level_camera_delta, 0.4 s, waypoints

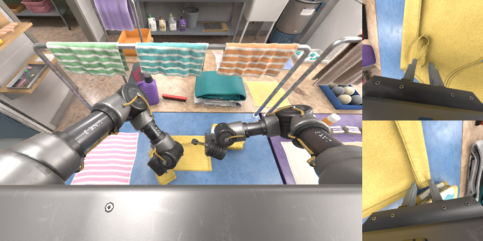R 147 731 314, 1 84 54, 1 -54 84, 30. L -87 727 256, -1 84 54, -1 54 -84, 30. Base. Head 0 58. Camera 1627, 0 85 53, 100 0 0

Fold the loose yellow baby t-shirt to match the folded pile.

R500490446461501500500 L500493441462500500500 B500500500 E500500
